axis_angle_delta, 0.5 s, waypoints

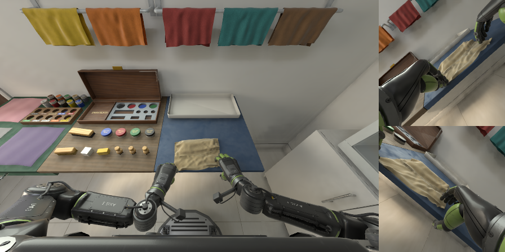R 350 -146 810, 35 8 -93, 91 20 36, 60, tips 15 9 124, 21 84 126, 4 84 125, -12 85 121, -27 86 110. L 326 68 827, 48 -12 -87, -84 23 -50, 0, tips 15 -47 124, 24 -49 125, 5 -46 125, -13 -47 122, -28 -49 109. Base. Head 0 49. Camera 99 0 1404, 66 0 -75, 0 -100 0

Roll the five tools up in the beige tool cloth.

right position: 0.0 0.1 -1.3; rotation: 0.23 -0.97 -0.01 7.2; gripper: 6.0; thumb: 0.0 0.0 0.0; index: 0.0 0.0 0.0; middle: 0.0 0.0 0.0; ring: 0.0 0.0 0.0; little: -0.1 -0.1 0.0
left position: 0.0 0.0 0.0; gripper: 0.0; thumb: 0.2 -1.9 -0.8; index: -0.5 1.2 -0.5; middle: 0.0 0.5 -0.2; ring: 0.0 0.0 0.0; little: 0.0 0.0 0.0
